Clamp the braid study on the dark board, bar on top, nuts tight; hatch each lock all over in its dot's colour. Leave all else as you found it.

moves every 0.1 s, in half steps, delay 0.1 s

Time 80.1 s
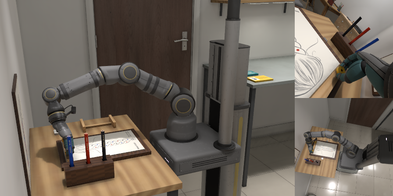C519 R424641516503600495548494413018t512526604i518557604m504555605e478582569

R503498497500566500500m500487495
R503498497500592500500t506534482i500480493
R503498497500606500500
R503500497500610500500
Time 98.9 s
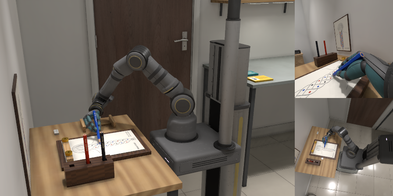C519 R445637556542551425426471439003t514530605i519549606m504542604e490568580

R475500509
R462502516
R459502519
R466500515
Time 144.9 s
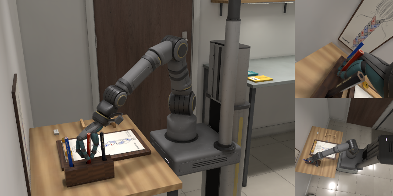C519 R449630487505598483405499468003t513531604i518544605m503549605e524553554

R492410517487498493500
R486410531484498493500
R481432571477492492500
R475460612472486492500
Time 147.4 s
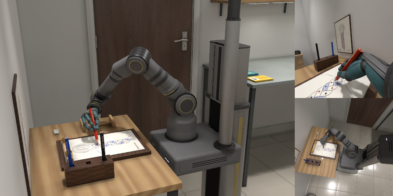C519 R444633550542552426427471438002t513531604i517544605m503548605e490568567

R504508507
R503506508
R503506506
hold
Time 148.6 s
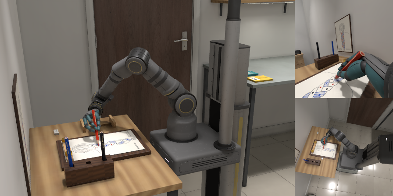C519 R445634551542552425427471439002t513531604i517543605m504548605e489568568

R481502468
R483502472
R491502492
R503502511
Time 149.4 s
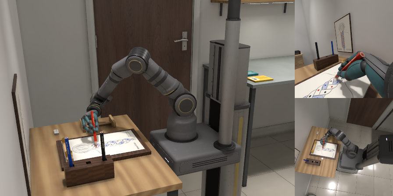C519 R444635550542551425427471439002t513532604i518544605m504549606e490568569

R493500502
R487500482
R483500466
R481502459
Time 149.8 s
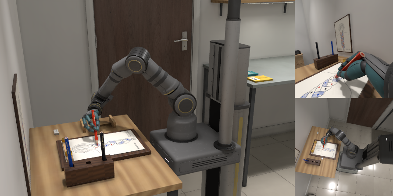C519 R444635551542551425427471439002t513531604i518544605m504549605e489568570

R483502466
R486502480
R497502500
R507502518
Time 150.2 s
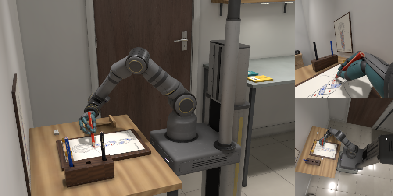C519 R442635546542551425427471438002t513531605i518544605m504549605e489568568

R516502532
R519500538
R515500531
R509500520
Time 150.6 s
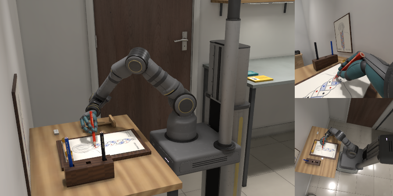C519 R443635550542551425427471439003t513532604i518544605m504549606e489568570

hold
hold
hold
R497502503
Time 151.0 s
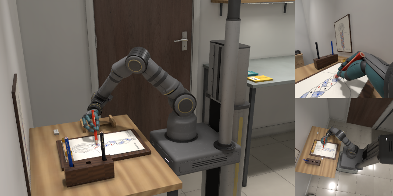C519 R444635552542551425427471439003t513532604i518544605m504549606e489568570

R494502503
R490502493
R486502478
R481502465
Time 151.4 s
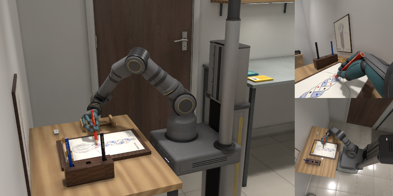C519 R444635552542551425427471439002t513532604i518544605m504549605e489569571

R480502458
R483502466
R487502482
R499502504
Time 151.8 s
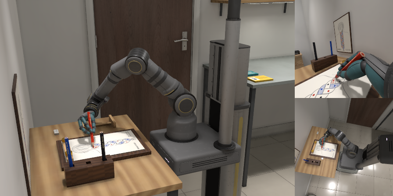C519 R441635546542551425427471438002t513531605i518544605m504549605e489569569

R510502524
R517502537
R520500542e500500508
R513500535
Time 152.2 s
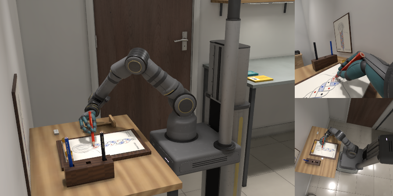C519 R442635550542551425427471439003t513532604i518544605m504550606e489569570

R503502520
R490502496
R483502475
R478500459
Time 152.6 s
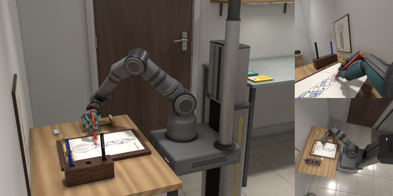C519 R443635552542551425427471439002t514532605i518544605m504549605e488569570

R478500454
R481496462
R491490477t497507497m500494497
R528486514
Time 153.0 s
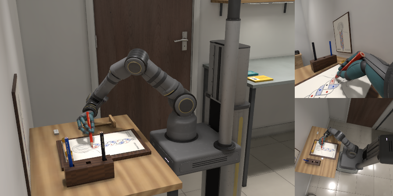C519 R440635546542551426427471438002t513531605i518544605m504549605e488569568

R564484549t498506498
R577492564i500499500m500495498
R566502553t499507498
R539506532t499508497
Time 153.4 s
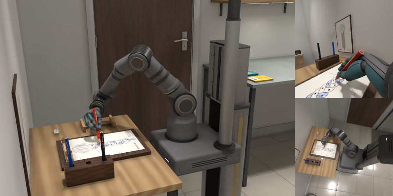C519 R448633552542552425426471439003t512531604i518544605m503548605e492566570

R519506515i500498499
hold
Rm501494498
hold
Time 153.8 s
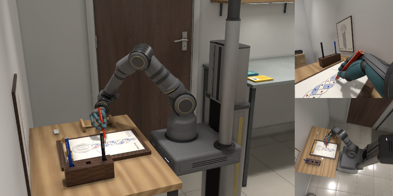C519 R452634555542552425427471439002t512531604i518543605m503549605e493565572

hold
R501504504
R503506506
R504508507
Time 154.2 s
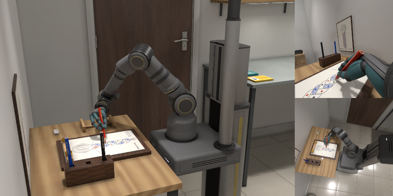C519 R452634555542552426427471438002t512531604i518543605m504549605e493565572

R500506506
R487504510
R472502514
R466502515
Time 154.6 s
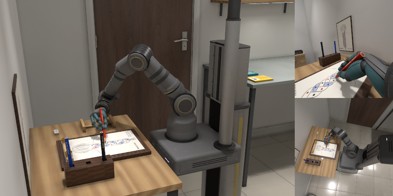C519 R452635557542551425427471439002t513531604i518543605m504549606e492566572

R470500510e490510513
R492500500
R511500491
R527500487
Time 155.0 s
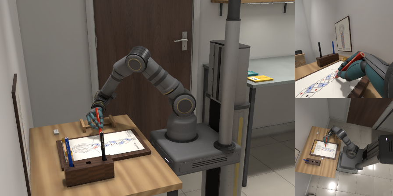C519 R448635558543551425427471438002t513531604i518543605m504549606e490568574

R534502483
R525502483
R513502487
R491502497
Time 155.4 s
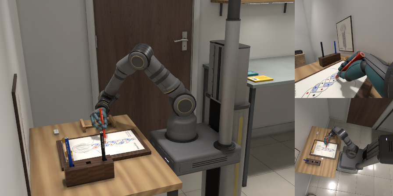C519 R452635556542551425426471439002t512531604i518543605m504549606e493565573

R475502509
R462500516
R459500519
R466500515
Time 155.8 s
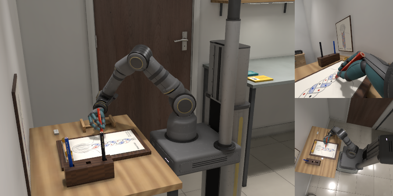C519 R449635557542551425427471438002t513531604i518543605m504549606e491566574

R479500507
R501500496
R521500487
R537502480t500508498i500499500m500494497
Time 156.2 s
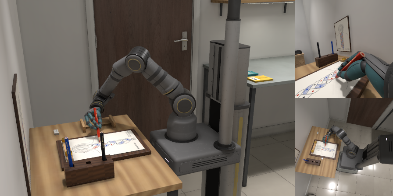C519 R446635558542551425427471438002t513531604i518543605m504549606e489568574

R541502478
R531502483
R514500486
R491500497501498499500
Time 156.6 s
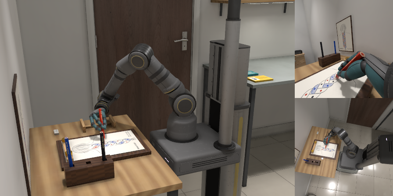C519 R452635555542552425426471439002t513532604i518544605m503549605e493565573

R472500509
R459502519
R456500522
R465500516t498506498
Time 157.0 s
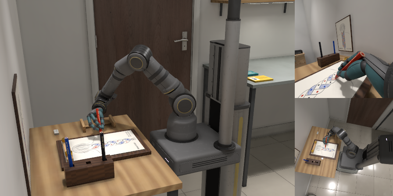C519 R448635556543551426427472438002t514532604i518544605m503549605e491566574

R480500506
R503500494
R525502486t497505498i500499499m500495498
R541502478
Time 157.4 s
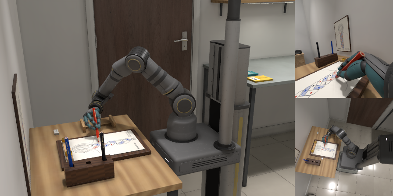C519 R445635557543551426427471438002t514531604i518544605m503549605e489568574

R545500477t498506498
R534500480t498507498m501494498
R515500487i499498499
R490500499
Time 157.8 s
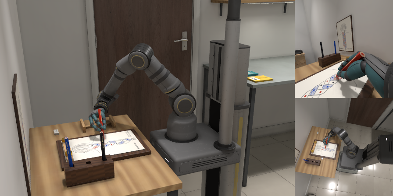C519 R452635554542552426427471438002t513532604i518544605m503549606e493565573

R470500510
R456502519t499507497i500499500m500493497
R454500522
R462496513
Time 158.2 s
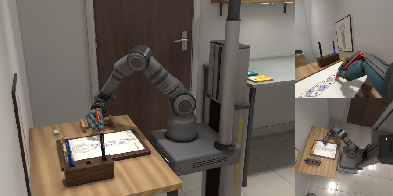C519 R447635555543552426427472438002t513532604i518544605m503549606e491566574

R483490503
R535484495e525476491
R585484493e551456491
R602492493e555454492
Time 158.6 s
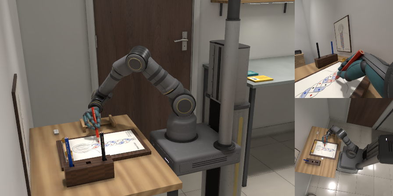C519 R447633556543552426427472438002t513531604i518544605m503548605e490568574

R588502496
R552506498
R525506500
R508502500
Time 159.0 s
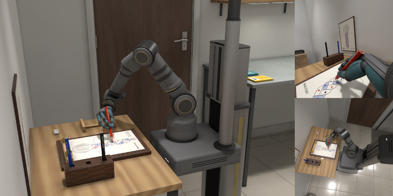C519 R460633555542552426427471438002t513531604i518544605m503548605e497562573

hold
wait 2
R501504504
R503508506
R504508507
